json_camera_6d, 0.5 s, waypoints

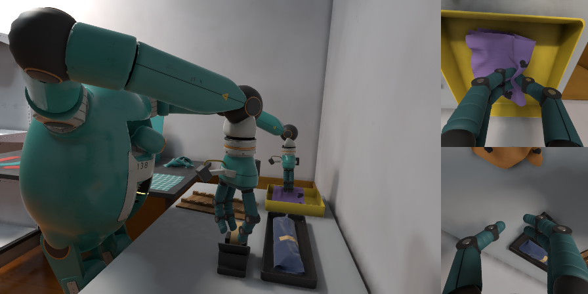R 28 157 545, -5 98 17, -51 -17 84, 30, tips 0 -24 146, 12 22 147, -12 23 146. L 286 174 1199, 3 99 16, 21 -16 96, 0, tips 0 9 145, 12 -5 147, -12 -5 146. Base. Camera 420, 5 -99 -17
{"right": {"position": [0.028, 0.157, 0.545], "rotation": [-0.857, 0.046, -0.513, -0.513, -0.169, 0.842], "gripper": 0.030, "thumb": [0.000, -0.024, 0.146], "index": [0.012, 0.022, 0.147], "middle": [-0.012, 0.023, 0.146]}, "left": {"position": [0.286, 0.174, 1.199], "rotation": [-0.977, -0.008, 0.213, 0.211, -0.161, 0.964], "gripper": 0.000, "thumb": [0.000, 0.009, 0.145], "index": [0.012, -0.005, 0.147], "middle": [-0.012, -0.005, 0.146]}, "base": [0.000, 0.000, 0.000]}

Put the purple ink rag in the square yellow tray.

{"right": {"position": [0.027, 0.157, 0.545], "rotation": [-0.856, 0.030, -0.515, -0.513, -0.169, 0.842], "gripper": 0.031, "thumb": [0.000, -0.025, 0.145], "index": [0.012, 0.022, 0.146], "middle": [-0.012, 0.024, 0.146]}, "left": {"position": [0.292, 0.182, 1.235], "rotation": [-0.977, -0.007, 0.213, 0.211, -0.162, 0.964], "gripper": 0.000, "thumb": [0.000, -0.007, 0.138], "index": [0.012, 0.007, 0.141], "middle": [-0.012, 0.005, 0.142]}, "base": [0.000, 0.000, 0.000]}
